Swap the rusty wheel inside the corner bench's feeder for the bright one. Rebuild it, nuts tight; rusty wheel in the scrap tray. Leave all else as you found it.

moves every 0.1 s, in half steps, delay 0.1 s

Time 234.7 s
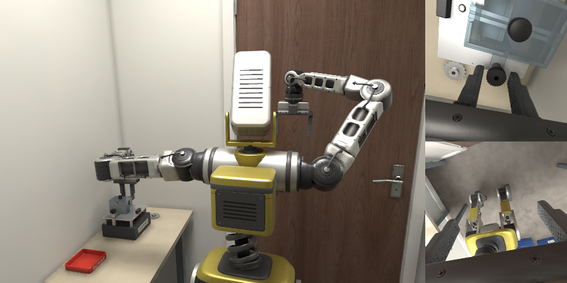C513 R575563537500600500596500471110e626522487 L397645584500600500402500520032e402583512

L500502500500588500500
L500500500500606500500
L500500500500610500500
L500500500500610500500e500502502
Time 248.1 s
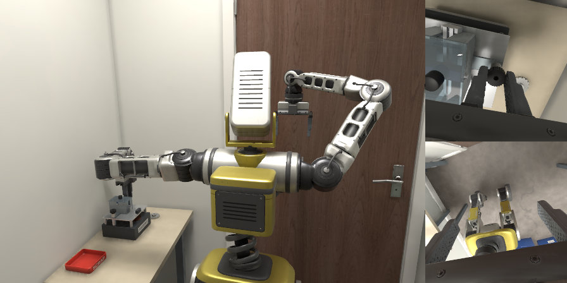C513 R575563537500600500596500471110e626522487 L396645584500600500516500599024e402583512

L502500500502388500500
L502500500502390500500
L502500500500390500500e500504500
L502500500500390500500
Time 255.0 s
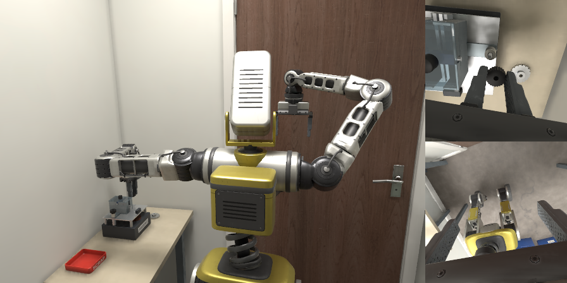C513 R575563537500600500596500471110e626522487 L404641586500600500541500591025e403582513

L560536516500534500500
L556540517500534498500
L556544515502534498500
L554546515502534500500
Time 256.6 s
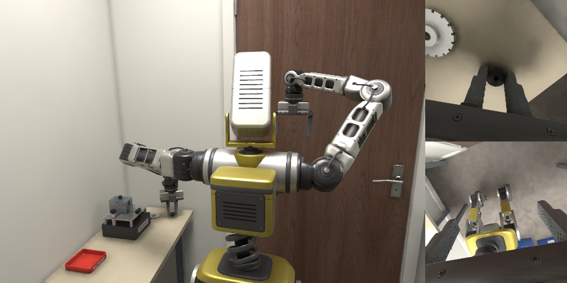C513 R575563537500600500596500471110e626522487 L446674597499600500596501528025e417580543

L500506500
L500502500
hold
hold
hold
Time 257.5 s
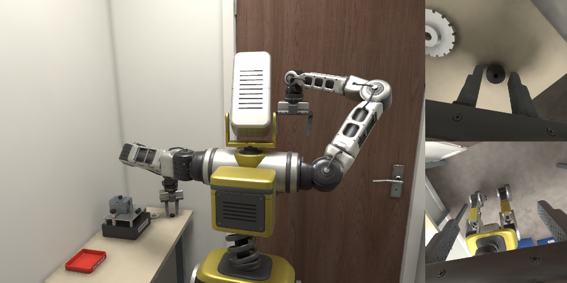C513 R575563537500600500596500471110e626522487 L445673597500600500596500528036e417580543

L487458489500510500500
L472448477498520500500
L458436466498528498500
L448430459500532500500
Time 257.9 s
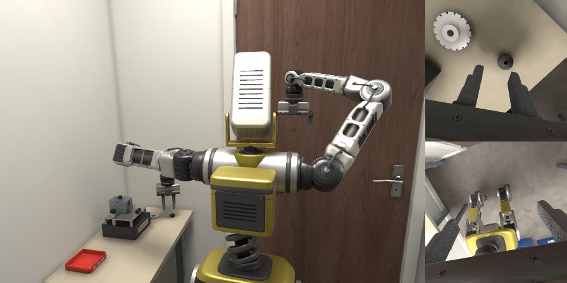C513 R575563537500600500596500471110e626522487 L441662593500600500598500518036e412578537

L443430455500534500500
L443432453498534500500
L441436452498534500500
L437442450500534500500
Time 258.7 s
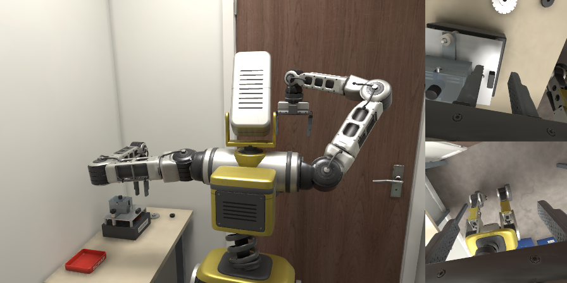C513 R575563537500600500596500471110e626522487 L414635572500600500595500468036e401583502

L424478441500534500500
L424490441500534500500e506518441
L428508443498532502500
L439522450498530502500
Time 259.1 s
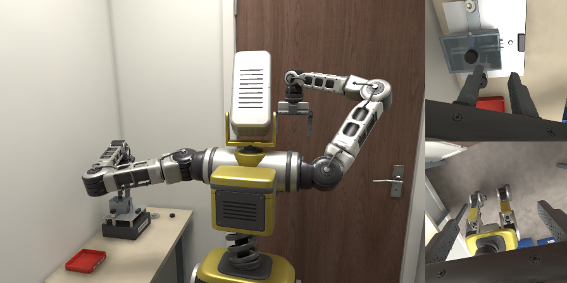C513 R575563537500600500596500471110e626522487 L396632557500600500582500442036e402588486

L454526464500522500500
L472522479500514500500
L487512491500508500500
hold
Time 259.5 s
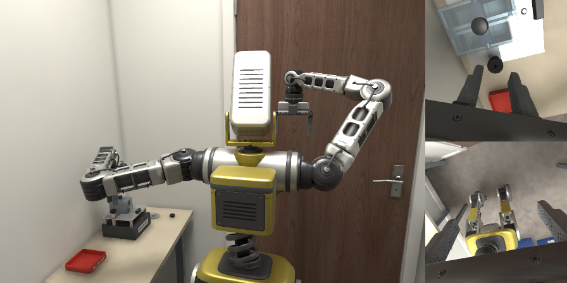C513 R575563537500600500596500471110e626522487 L389636552500600500574500433036e403588481

L500500500
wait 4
L502500502
hold
hold
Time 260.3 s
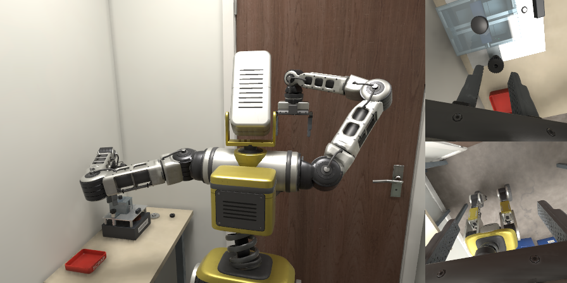C513 R575563537500600500596500471110e626522487 L389636552500600500574500433036e403588481

hold
L498516500
L498532500e502510498
L500536498e502512498
L500534500e502508498
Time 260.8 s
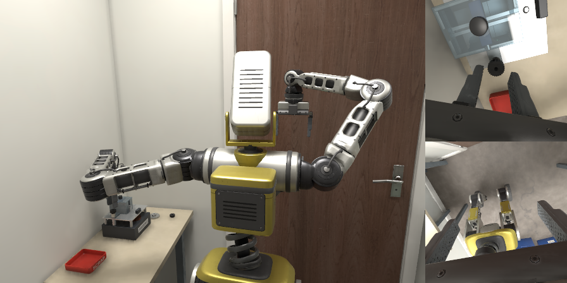C513 R575563537500600500596500471110e626522487 L389641552500600500574500433036e403589481

L500526500
L500516500
L500508500
hold
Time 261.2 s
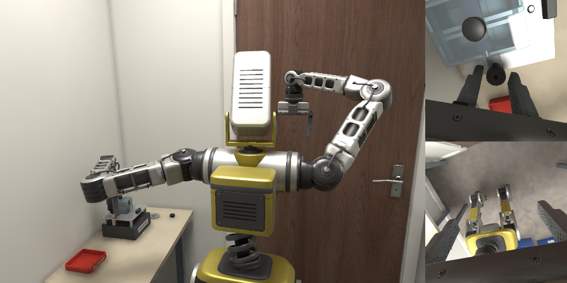C513 R575563537500600500596500471110e626522487 L389645552500600500574500433036e403590481

hold
L500500500500500500464
hold
hold
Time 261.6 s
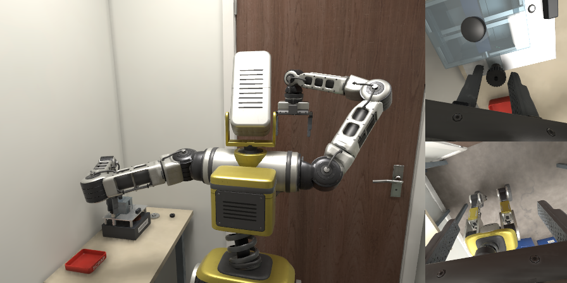C513 R575563537500600500596500471110e626522487 L389646552500600500574500433025e403590481

hold
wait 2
L500500500500454500500
L500500500500408500500e502508498
L500500500500390500500e502514502
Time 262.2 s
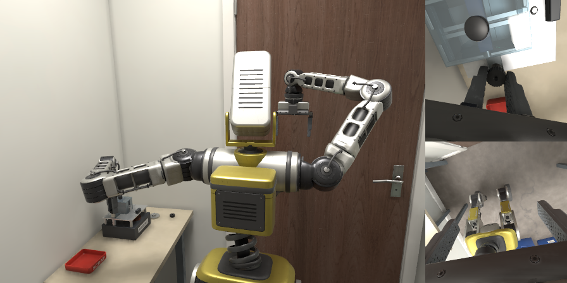C513 R575563537500600500596500471110e626522487 L389646552500600500582500443025e403590481

L500500500500388500500
L500500500500388500500e502512502
L500500500500390500500
L500500500500390500500e502514504
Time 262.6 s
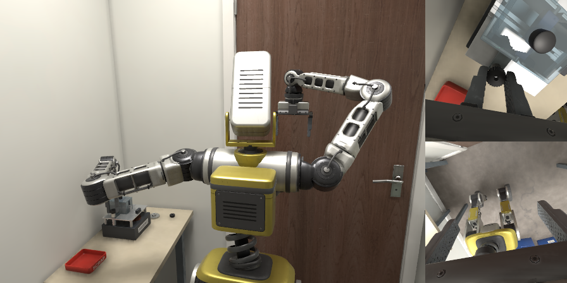C513 R575563537500600500596500471110e626522487 L388646552500600500594500533025e404593481

L500500500500390500500
L500500500500388500500e502514504
L500500500500388500500
L500500500500390500500e504516502
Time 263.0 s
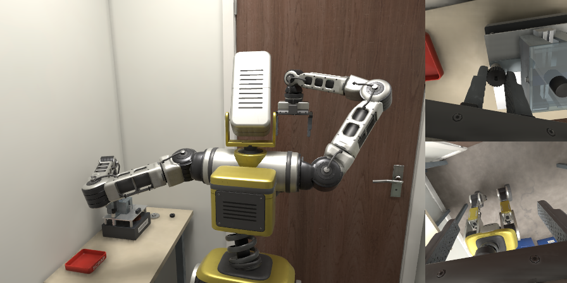C513 R575563537500600500596500471110e626522487 L388646552500600500539500592025e404595482

L500500500500390500500
L500500500500390500500e504518504
L500500500500390500500
L500500500500388500500
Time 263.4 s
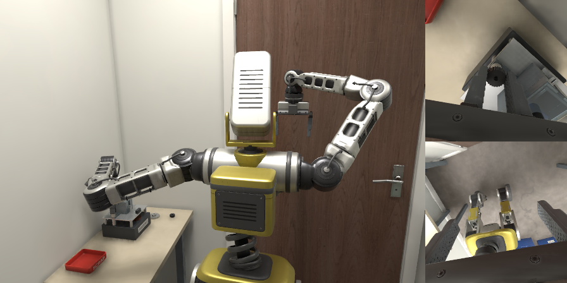C513 R575563537500600500596500471110e626522487 L388646552500600500468500595025e405598482

L500500500500388500500
L500500500500390500500
L500500500500398500500
L500500500500436500500
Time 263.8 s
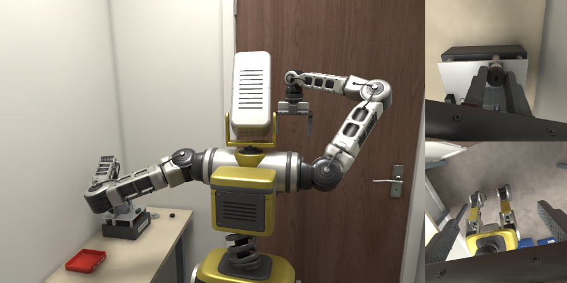C513 R575563537500600500596500471110e626522487 L388646552500600500408500539025e405599482

L500500500500476500500
hold
hold
L500500500500500500510
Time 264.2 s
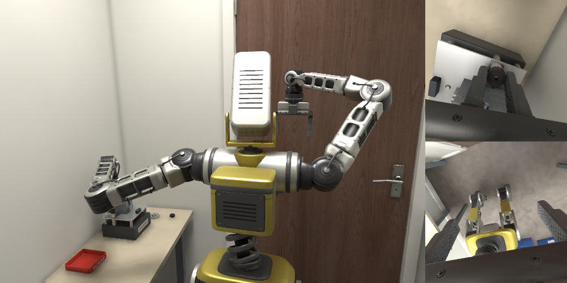C513 R575563537500600500596500471110e626522487 L388646552500600500401500511025e405599482

L500500500500500500507
hold
hold
L500500500500508500500
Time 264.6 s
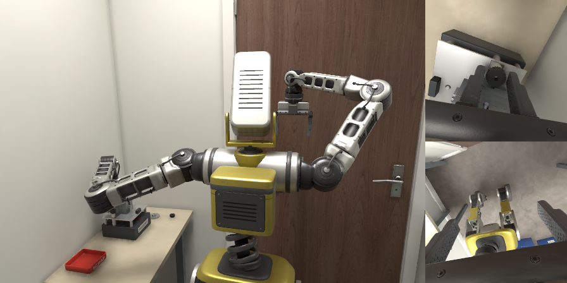C513 R575563537500600500596500471110e626522487 L388646552500600500401500511032e405599482

L500500500500548500500e500498498
L500500500500588500500
L500500500500606500500e498488496
L500498502500608500500
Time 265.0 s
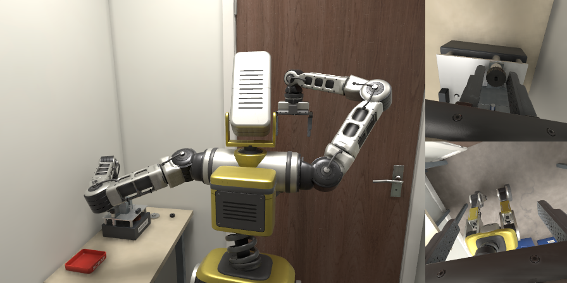C513 R575563537500600500596500471110e626522487 L388646552500600500410500544032e405598482

L500500502500608500500e498488496
L500500500500610500500
L500500498500610500500e498488496
L500500500500610500500
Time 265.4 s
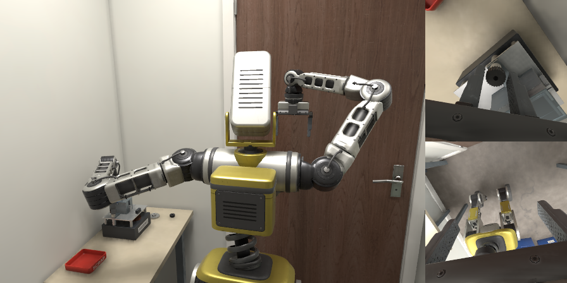C513 R575563537500600500596500471110e626522487 L388646552500600500471500596032e404595482

L500500500500610500500e498490498
L500500500500610500500
L500500500500608500500e498492500
L500500500500608500500
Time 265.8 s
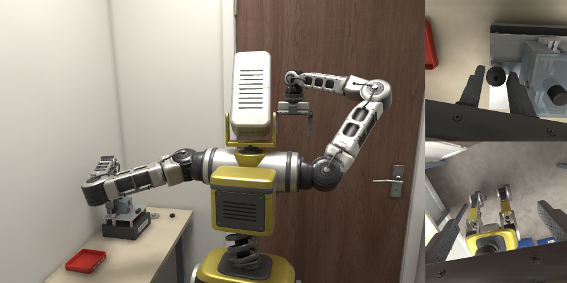C513 R575563537500600500596500471110e626522487 L389646552500600500551500586032e403592481

L500500500500610500500e498492502
L500500500500610500500
L500500500500610500500e498492502
L500500500500610500500
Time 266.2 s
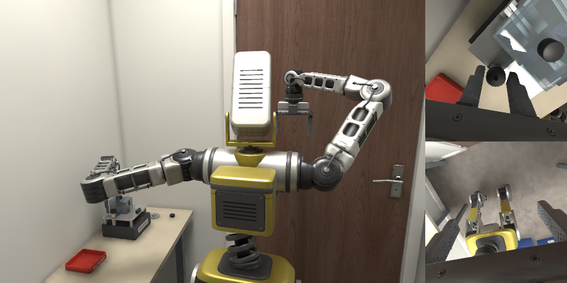C513 R575563537500600500596500471110e626522487 L389646552500600500599500510032e403589481

L500500500500610500500e498494502
L500500500500610500500
L500500500500608500500e500496498
L500500500500608500500
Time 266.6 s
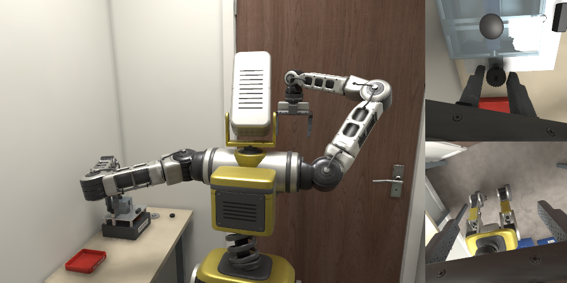C513 R575563537500600500596500471110e626522487 L389646552500600500581500441032e403588481

L500500500500610500500e500494498
L500500500500610500500
L500500500500610500500e500496498
L500500500500610500500
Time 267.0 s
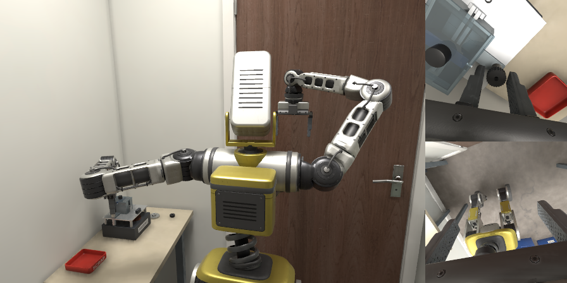C513 R575563537500600500596500471110e626522487 L389646552500600500501500400032e402586481

L500500500498610500500e498496504
L500500500498610500500
L500500500500608500500e500496500
L500500500500602500500
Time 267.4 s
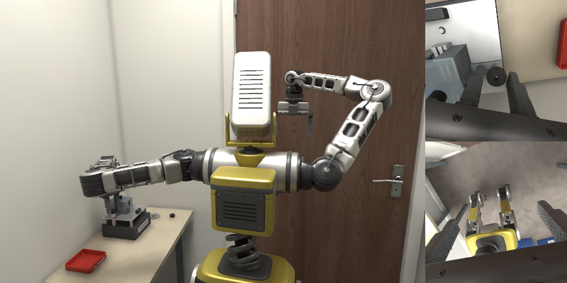C513 R575563537500600500596500471110e626522487 L389646552500600500427500432032e402585482

L500500500500564500500
L500500500500522500500
hold
L500500500500500500468
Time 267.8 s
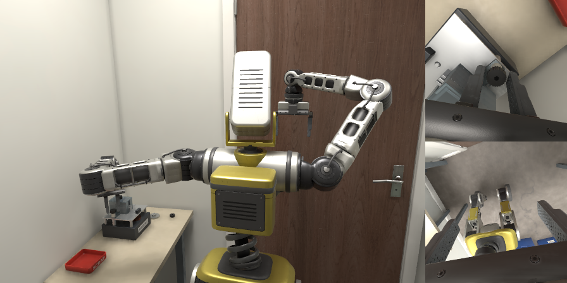C513 R575563537500600500596500471110e626522487 L389646552500600500407500464032e402584482

hold
hold
hold
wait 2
L500500500500452500500e502508496
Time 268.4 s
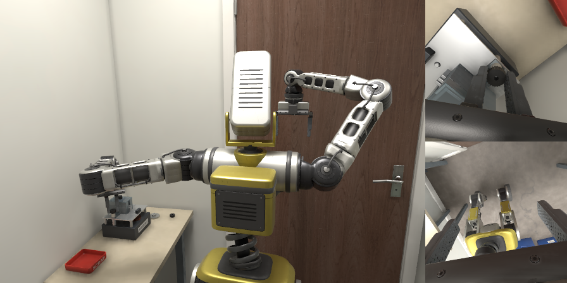C513 R575563537500600500596500471110e626522487 L388646552500600500407500464025e402584482

L500500500500406500500
L500500500500392500500e502512498
L500500500500390500500
L500500500500388500500e502506496
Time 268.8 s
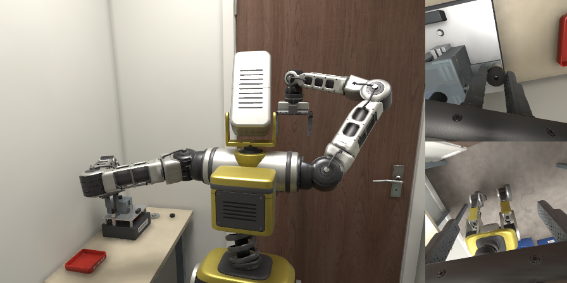C513 R575563537500600500596500471110e626522487 L388646552500600500448500415025e402585481

L502500500500390500500
L502500500500390500500e502510498
L502500500500390500500
L500500500500390500500e502510498
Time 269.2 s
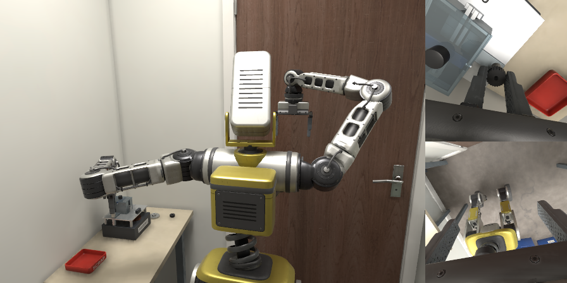C513 R575563537500600500596500471110e626522487 L388645552500600500538500408025e403587481

L500500500500388500500
L500500500500388500500e502508498
L500500500500390500500
L500500500500390500500e502510500
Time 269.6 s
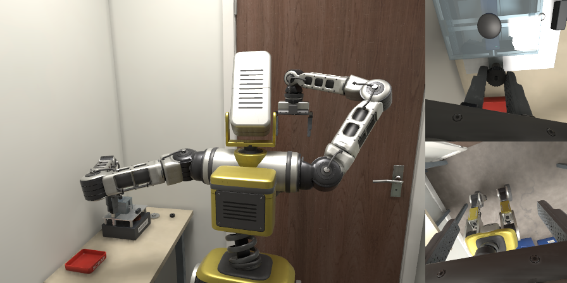C513 R575563537500600500596500471110e626522487 L388645552500600500590500457025e403588481

L500500502500388500500
L500500502500388500500e502512500
L500500500500390500500
L500500500500390500500e502510500
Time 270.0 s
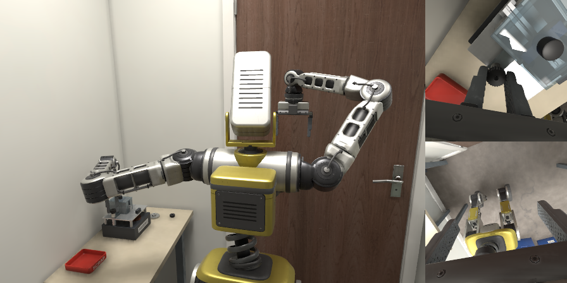C513 R575563537500600500596500471110e626522487 L389645552500600500592500538025e403590481

L500500500500390500500e502512502
L500500500500390500500e502512502
L500500500500388500500e502514504
L500500500500388500500
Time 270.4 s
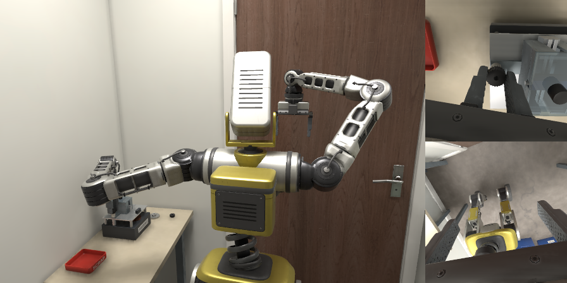C513 R575563537500600500596500471110e626522487 L389645552500600500534500594025e404592481

L500500500500390500500e502512502
L500500500500390500500
L500498500500388500500e504516502
L500498500500388500500
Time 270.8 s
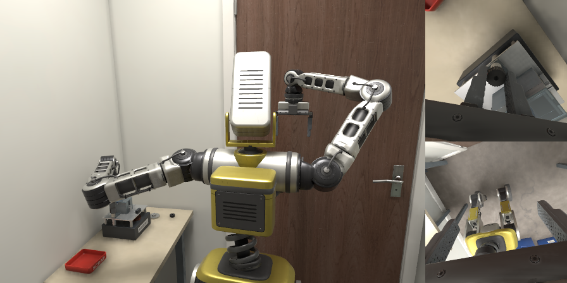C513 R575563537500600500596500471110e626522487 L389645552500600500444500583025e404596482

L500498500500390500500e504516504
L500498500500390500500
L500498500500396500500e504516504
L500498500500436500500
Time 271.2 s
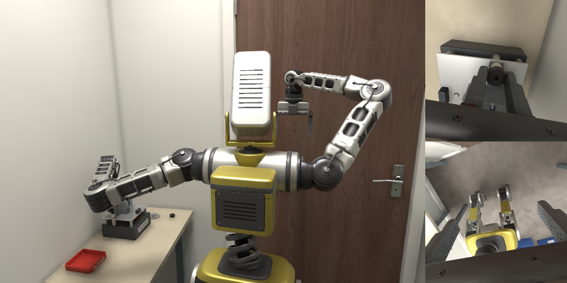C513 R575563537500600500596500471110e626522487 L389645552500600500403500524025e405598482

L500500500500478500500
hold
hold
L500500500500500500510
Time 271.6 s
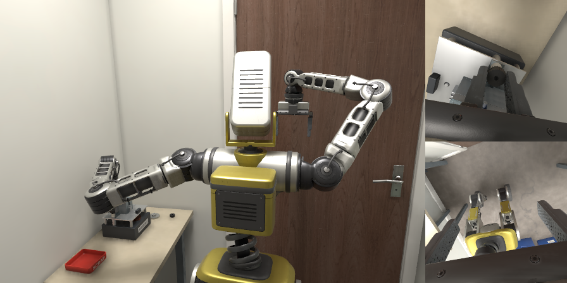C513 R575563537500600500596500471110e626522487 L388645552500600500400500506025e405600483

L500500500500500500507
L500500500500508500500
L500500500500546500500
L500498500500588500500e498492498
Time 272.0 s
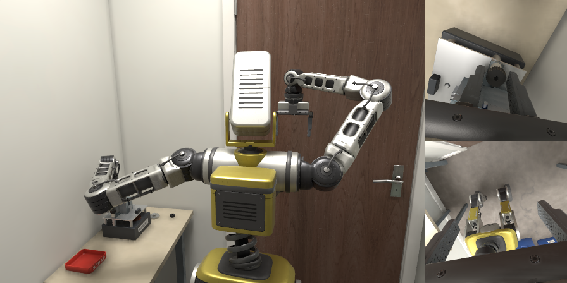C513 R575563537500600500596500471110e626522487 L388645552500600500401500512032e405599482

L500498500500608500500
L500500500500610500500e496486498
L500500500500610500500
L500500500500610500500e498488496
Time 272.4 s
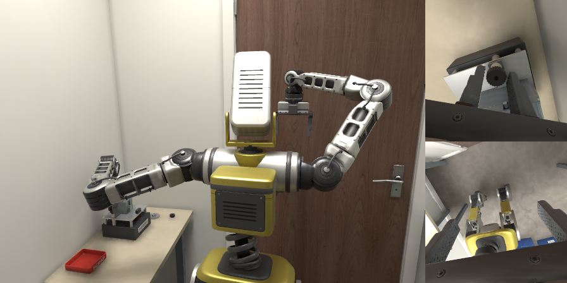C513 R575563537500600500596500471110e626522487 L389645552500600500439500579032e404596482

L500500500500610500500
L500500500500612500500e498490498
L500500500500612500500
L500500500500610500500e498490498
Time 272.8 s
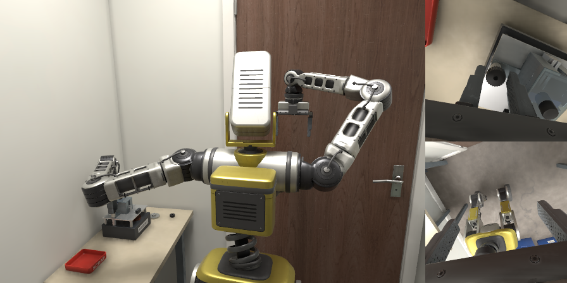C513 R575563537500600500596500471110e626522487 L388645552500600500519500598032e404593482

L500500500500610500500
L500500500500610500500e498490500
L500500500500610500500
L500500500500610500500e500494498
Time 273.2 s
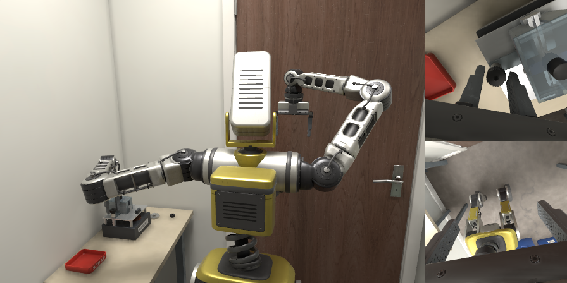C513 R575563537500600500596500471110e626522487 L389645552500600500590500543032e403590481

L500500500500612500500
L500500500500612500500e500494496
L500500500500610500500
L500500500500610500500e500496498
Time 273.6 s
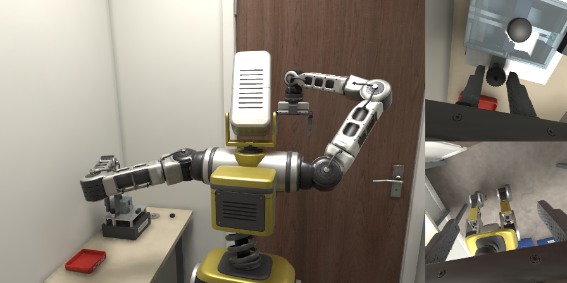C513 R575563537500600500596500471110e626522487 L389645552500600500592500462032e403588481

L500500500500610500500
L500500500500610500500e500496498
L500500500500610500500
L500500500500610500500e498492502
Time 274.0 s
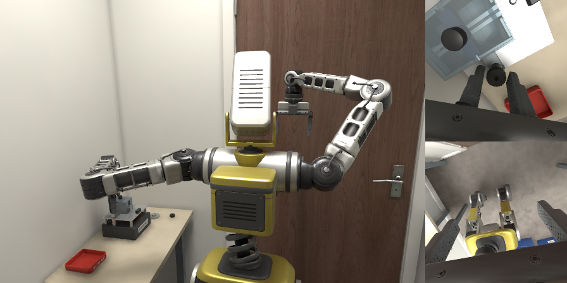C513 R575563537500600500596500471110e626522487 L389645552500600500534500406032e403587481

L500500500500612500500
L500500500500612500500e500498500
L500500500498610500500
L500500500498610500500e498494504
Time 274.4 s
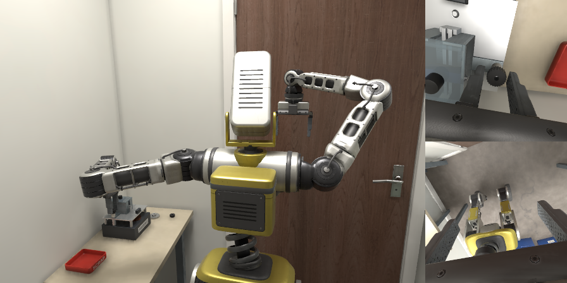C513 R575563537500600500596500471110e626522487 L389645552500600500452500412032e402585481

L500500500500610500500
L500500500500602500500e500496498
L500500500500564500500
L500500500500524500500
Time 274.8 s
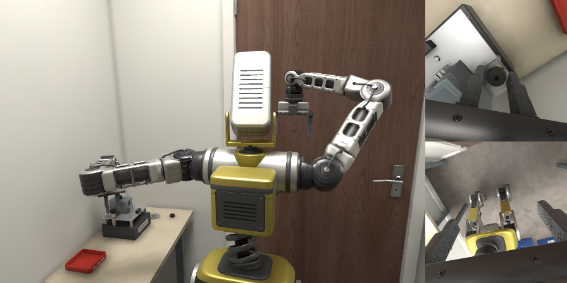C513 R575563537500600500596500471110e626522487 L389645552500600500408500460032e402584481

hold
L500500500500500500468
hold
hold
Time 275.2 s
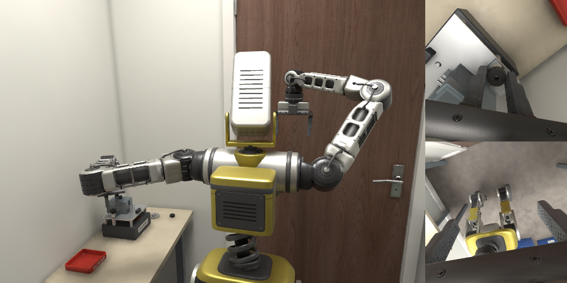C513 R575563537500600500596500471110e626522487 L389645552500600500407500464025e402584481

hold
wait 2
L500500500500452500500e500504502
L500500500500406500500
L500500500500390500500e500506502
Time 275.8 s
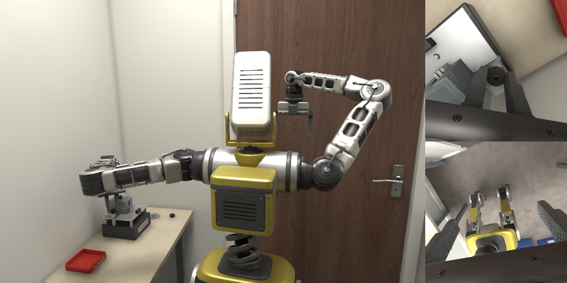C513 R575563537500600500596500471110e626522487 L389645552500600500418500443025e402584481

L500500500500390500500
L500500500500390500500e502512498
L500500500500390500500
L500500500500390500500e502510498
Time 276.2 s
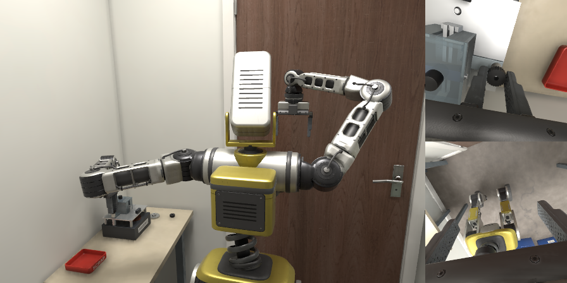C513 R575563537500600500596500471110e626522487 L389645552500600500497500400025e402586481

L500500500500390500500
L500500500500388500500e502508498
L500500500500388500500
L500500500500390500500e502508498
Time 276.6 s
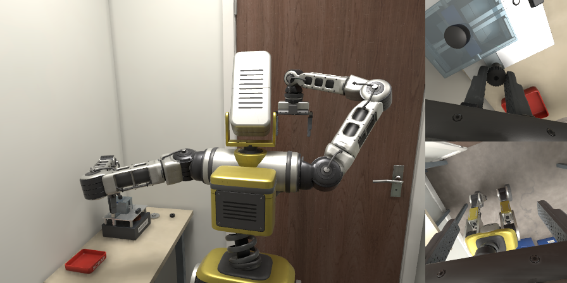C513 R575563537500600500596500471110e626522487 L389645552500600500565500424025e403587481

L500500500500390500500
L500500500500388500500e502510500
L500500500500388500500
L500500500500390500500e502512500
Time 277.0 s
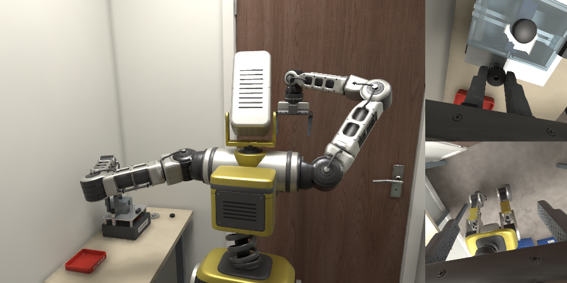C513 R575563537500600500596500471110e626522487 L389645552500600500600500498025e403589481

L500500500500390500500
L500500500500390500500e502512500
L500500500500390500500
L500500500500388500500e502512502
